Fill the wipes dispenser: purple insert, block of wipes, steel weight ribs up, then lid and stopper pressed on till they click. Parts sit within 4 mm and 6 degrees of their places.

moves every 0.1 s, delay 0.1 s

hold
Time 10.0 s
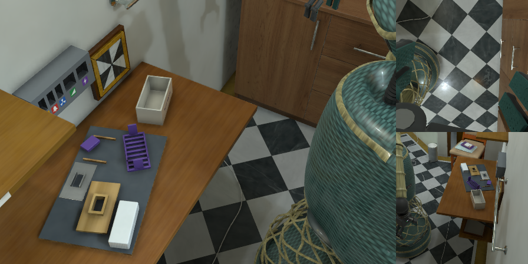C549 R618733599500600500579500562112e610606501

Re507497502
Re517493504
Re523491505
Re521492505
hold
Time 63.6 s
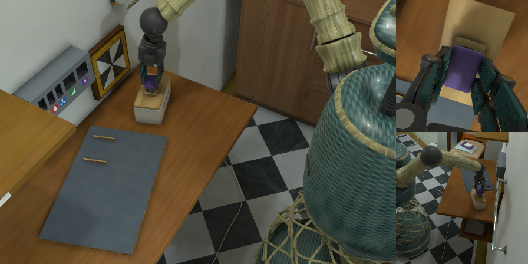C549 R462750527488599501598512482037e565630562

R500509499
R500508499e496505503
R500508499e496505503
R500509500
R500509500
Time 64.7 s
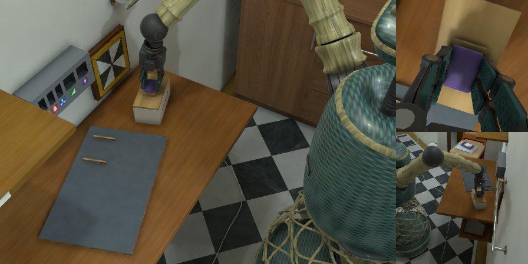C549 R462755527487599501597513482037e562631562

R501515501
R501518501
R501521501
R501523501
hold
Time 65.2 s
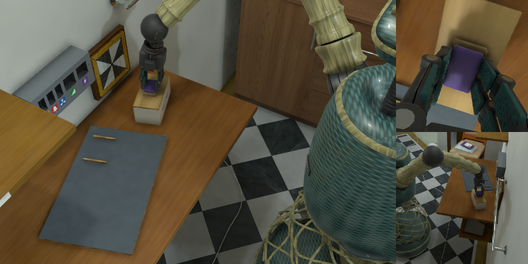C549 R462755527487599501597513482037e562631562

hold
R501517501
R500511500e496504502
R500505500
R501499501
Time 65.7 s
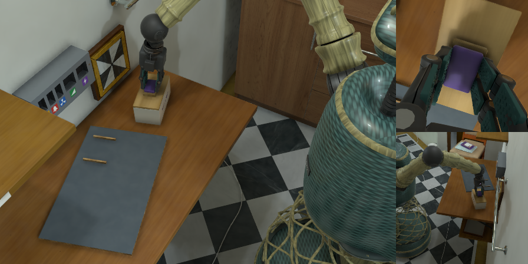C549 R462755527487599501598513482037e562632562

R501498501
hold
hold
R500499499
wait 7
R500500499500500500514
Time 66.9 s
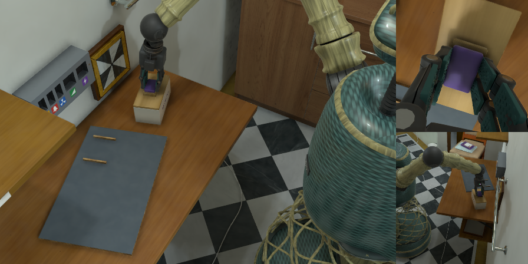C549 R462755527488599501598512482037e562631562

hold
hold
hold
R500498500500500500540
R500494500500500500540
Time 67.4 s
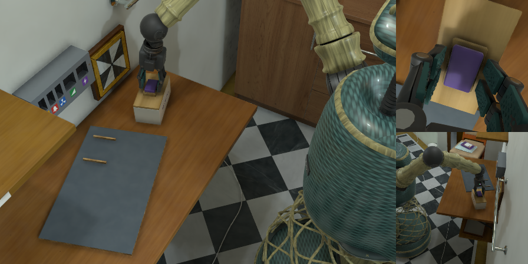C549 R462755527488599501598512482055e562631562

R500488499500500500540
R500479499500500499525
R500471499e513494502
R500464500e516493502
R500463500e516492501
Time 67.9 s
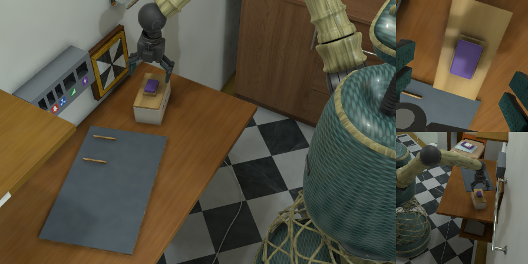C549 R462744527489599501598511482112e566629562

R500464499e515492500
R500470499e512494499
R500479500e508496499
R500488500e504497499
Re502498500
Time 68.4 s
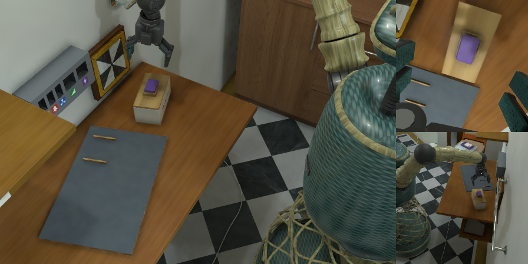C549 R462728527489599501598511482112e573626562

hold
R500500499
hold
hold
hold
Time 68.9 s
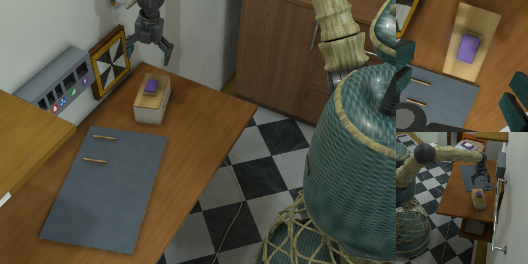C549 R462727527489599501598511482112e574625562

hold
hold
hold
hold
hold
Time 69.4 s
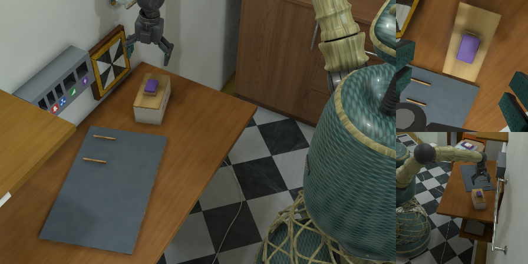C549 R462727527489599501598511482112e574625562

done
